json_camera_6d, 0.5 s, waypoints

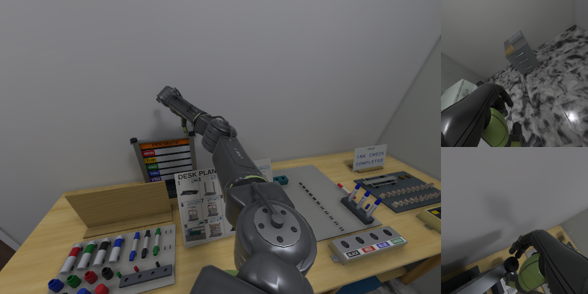R -146 -77 796, 1 85 52, 65 -40 64, 35, tips 14 22 124, 24 72 126, 6 71 125, -10 42 59, -22 40 54. L -684 490 -179, 3 85 53, 90 -25 35, 19, tips 17 -23 106, 17 -71 108, 6 -44 74, -10 -40 66, -21 -39 60. Base. Head -66 31. Camera 677, 0 -85 -52
{"right": {"position": [-0.146, -0.077, 0.796], "rotation": [-0.760, -0.332, 0.559, 0.650, -0.402, 0.645], "gripper": 0.035, "thumb": [0.014, 0.022, 0.124], "index": [0.024, 0.072, 0.126], "middle": [0.006, 0.071, 0.125], "ring": [-0.010, 0.042, 0.059], "little": [-0.022, 0.040, 0.054]}, "left": {"position": [-0.684, 0.490, -0.179], "rotation": [-0.428, -0.471, 0.771, 0.903, -0.252, 0.347], "gripper": 0.019, "thumb": [0.017, -0.023, 0.106], "index": [0.017, -0.071, 0.108], "middle": [0.006, -0.044, 0.074], "ring": [-0.010, -0.040, 0.066], "little": [-0.021, -0.039, 0.060]}, "base": [0.000, 0.000, 0.000], "head": [-1.158, 0.547]}

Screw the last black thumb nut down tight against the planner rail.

{"right": {"position": [-0.145, -0.077, 0.796], "rotation": [-0.966, -0.122, 0.229, 0.259, -0.505, 0.823], "gripper": 0.034, "thumb": [0.015, 0.022, 0.124], "index": [0.024, 0.071, 0.125], "middle": [0.006, 0.071, 0.125], "ring": [-0.010, 0.041, 0.064], "little": [-0.022, 0.040, 0.059]}, "left": {"position": [-0.683, 0.490, -0.180], "rotation": [-0.421, -0.468, 0.777, 0.906, -0.245, 0.344], "gripper": 0.020, "thumb": [0.017, -0.023, 0.106], "index": [0.017, -0.071, 0.108], "middle": [0.006, -0.044, 0.073], "ring": [-0.010, -0.041, 0.065], "little": [-0.021, -0.039, 0.060]}, "base": [0.000, 0.000, 0.000], "head": [-1.155, 0.547]}
